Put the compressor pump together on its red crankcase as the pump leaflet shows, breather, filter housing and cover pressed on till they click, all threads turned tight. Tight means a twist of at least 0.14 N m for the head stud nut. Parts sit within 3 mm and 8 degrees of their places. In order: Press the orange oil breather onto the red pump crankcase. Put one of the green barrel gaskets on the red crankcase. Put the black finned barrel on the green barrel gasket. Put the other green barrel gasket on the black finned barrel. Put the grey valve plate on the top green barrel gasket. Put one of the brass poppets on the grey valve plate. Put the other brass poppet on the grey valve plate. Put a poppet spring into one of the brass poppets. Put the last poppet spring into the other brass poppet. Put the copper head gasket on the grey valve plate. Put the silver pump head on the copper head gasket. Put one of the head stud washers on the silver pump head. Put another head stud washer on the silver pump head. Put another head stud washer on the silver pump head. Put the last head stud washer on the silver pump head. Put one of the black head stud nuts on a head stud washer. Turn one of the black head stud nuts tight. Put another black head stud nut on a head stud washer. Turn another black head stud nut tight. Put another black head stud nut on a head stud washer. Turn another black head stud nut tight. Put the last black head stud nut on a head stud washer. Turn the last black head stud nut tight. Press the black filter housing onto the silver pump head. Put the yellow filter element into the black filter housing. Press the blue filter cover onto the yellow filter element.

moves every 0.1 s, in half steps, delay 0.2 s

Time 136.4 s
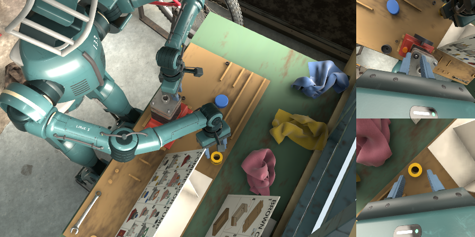C566 R533904396512597479413500451058e459836377 L499867434506600496473498404025e516810508

L500518500503496505475
L500514500502504501500
L500506500500514500500
L501502502500552500500
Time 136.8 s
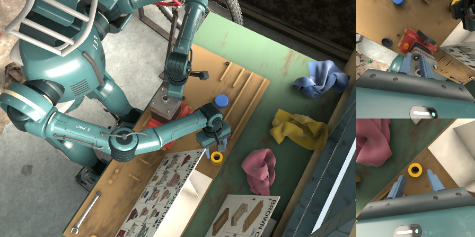C566 R533904396512597479413500451058e459836377 L499869434500600500477500403015e516810507

L501502504500592500500
L501502504502614501500e502508501
L501502504502618501500
L501500504500618500500
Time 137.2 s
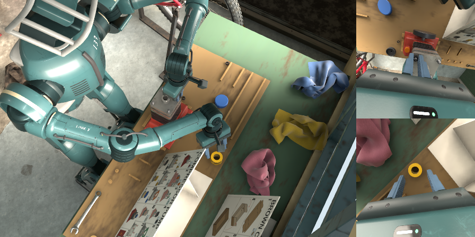C566 R532904396512597479413500451058e459836377 L499869433500600500430499429012e517812507

L501500504500618500500
L501500504501618498500
L501500504501620498500e501506498
L501500504501620498500
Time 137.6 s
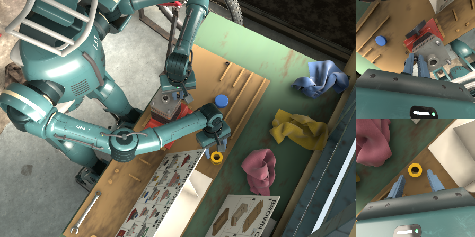C566 R532904396512597479413500451058e459836377 L499869433499600499400500504012e518815507

L501500504502620501500
L501500504502620501500
L501500504501618498500e501508498
L501500504501618498500
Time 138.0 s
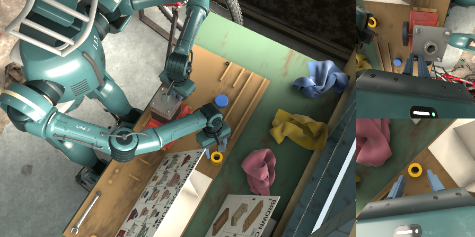C566 R533904396512597479413500451058e459836377 L499869434499600500437500578012e518818506

L501500504500618500500
L501500504500618500500e501510498
L501500504500620500500
L501500504500618500500
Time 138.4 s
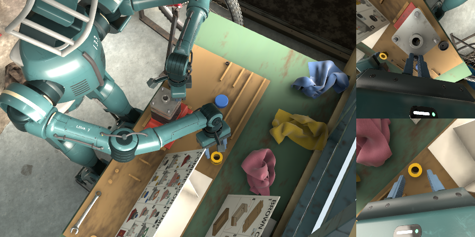C566 R533904396512597479413500451058e459836377 L499869434500600499517501599012e518820506

L501500504500618500500e500506500
L501500504501618498500
L501500504501620498500
L501500504500620500500e500506500
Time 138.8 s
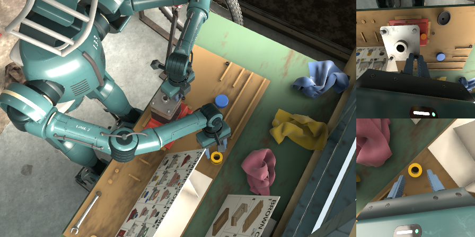C566 R532904396512597479413500451058e459836377 L499869434500600499584501554012e518821506

L499500504502610501510
L499500504502568501509
L499500502500514500500
L502500501500452500500
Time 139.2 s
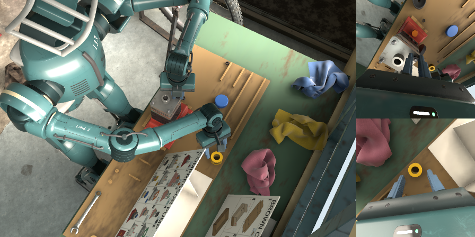C566 R533904396512597479413500451058e459836377 L499869434500600500599500485021e518823506

L501500498500406500500
L500500500500384500500e498486499
L500500500501378498500
L500498500501378498500
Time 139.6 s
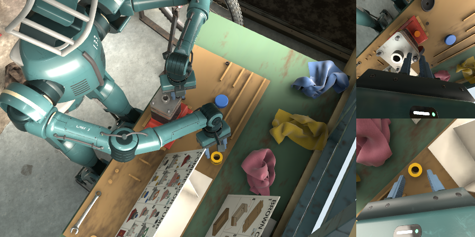C566 R533904396512597479413500451058e459836377 L499869434499600500592501538021e518822506

L500500500500380500500
L500500500500380500500e499486504
L500500500500378500500
L501498498500378500500
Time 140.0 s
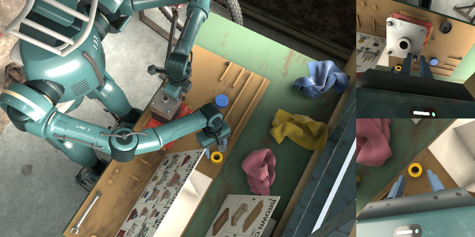C566 R533904396512597479413500451058e459836377 L499869434500600500531500595021e518820506

L500500500500380500500
L500500500500380500500e498486501
L500500500500380500500
L500500500500380500500
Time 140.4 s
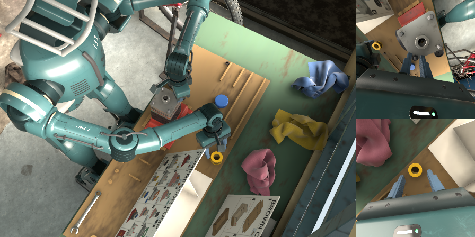C566 R533904396512597479413500451058e459836377 L499869434500600500447500585021e518818506

L500500500500380500500e498488499
L500500500500378500500
L500500500500378500500
L500500500500380500500e498486501
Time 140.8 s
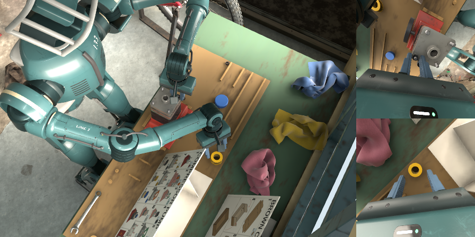C566 R533904396512597479413500451058e459836377 L499869434500600500401500514021e518815507

L500500500500380500500
L500500500500380500500
L500500500500388500500e498486501
L500500500500426500500
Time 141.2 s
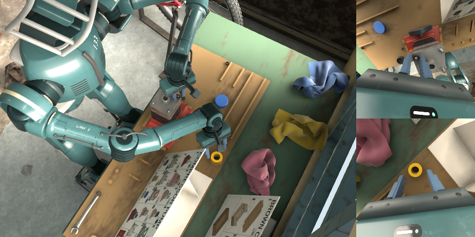C566 R532904396512597479413500451058e459836377 L499869434500600500425500434021e517813507

hold
hold
hold
L502500501500452500500
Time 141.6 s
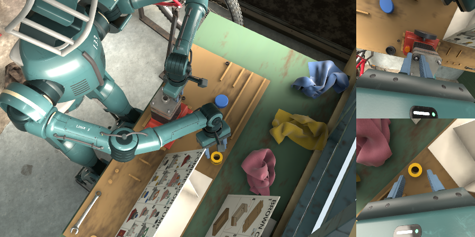C566 R533904396512597479413500451058e459836377 L499869434500600500450500413021e517811506

L502500501500404500500
L500500500500380500500e496484501
L498500499500388500479
L500498500500430500500
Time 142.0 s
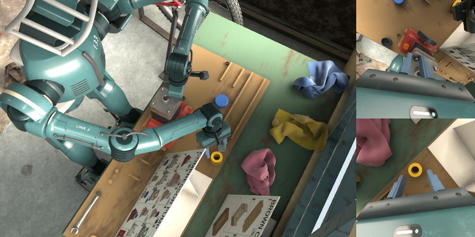C566 R533904396512597479413500451058e459836377 L499869434500600500501500400021e516810507

L500498500500478500500
hold
hold
hold
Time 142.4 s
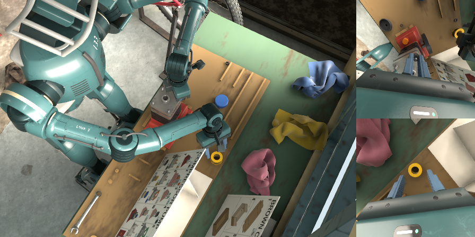C566 R533904396512597479413500451058e459836377 L499869434500600500531500405012e516809506

hold
L499500504500550500500
L499500504500598500500e503510503
L499500504500622500500
L499500504500624500500
L499500504502624501500
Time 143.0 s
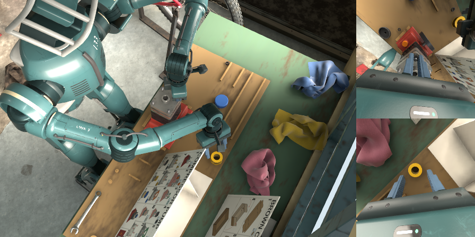C566 R533904396512597479413500451058e459836377 L499869433500600500489500401012e517810507

L499500504502622501500e502510501
L499500504502624501500
L501500504502624501500
L501500504502624501500e502512499
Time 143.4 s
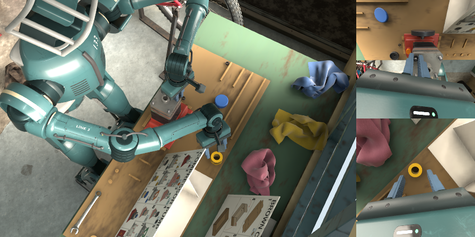C566 R533904396512597479413500451058e459836377 L499869433500600499417499444012e517813506

L501500504500624500500
L501500504500622500500
L501500504501624498500e501508502
L501500504501624498500
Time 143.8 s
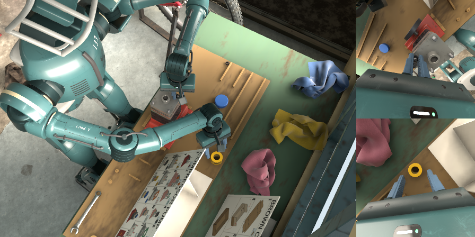C566 R532904396512597479413500451058e459836377 L499869433499600499404500527012e518816506

L501500504501624498500
L501498504502624501500
L501498504502624501500e501504498
L501498504500624500500
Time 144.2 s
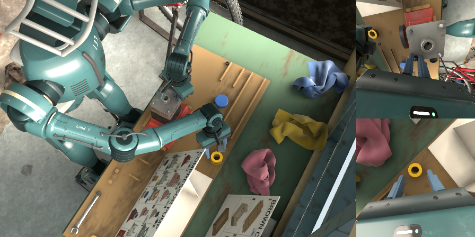C566 R532904396512597479413500451058e459836377 L499869433500600499458500591012e518819506

L501498502500624500500
L501498502500624500500
L501498502500624500500e501506498
L501498502500624500500
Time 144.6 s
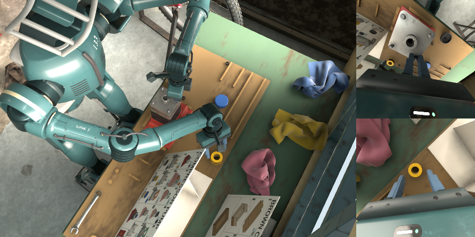C566 R533904396512597479413500451058e459836377 L499869434499600500543500590012e518821506

L501498502500622500500
L501498502500624500500
L501498502500614500510e500504500
L499498502500570500509
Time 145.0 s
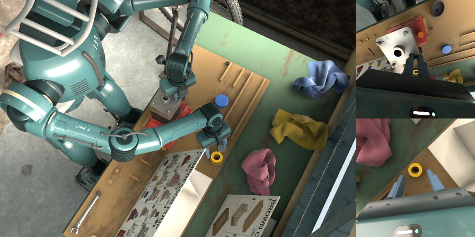C566 R533904396512597479413500451058e459836377 L499869434500600500597500526012e519823506

L499498502500516500500
L500500500500454500500
L500500500500406500500
L500500500500384500500e499492502
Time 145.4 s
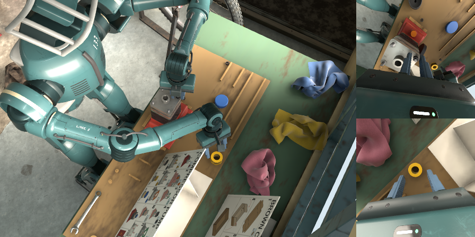C566 R533904396512597479413500451058e459836377 L499869434500600500600500490021e518822506

L500500500500380500500
L500500500500378500500e499486504
L500500500500378500500
L500500500500378500500
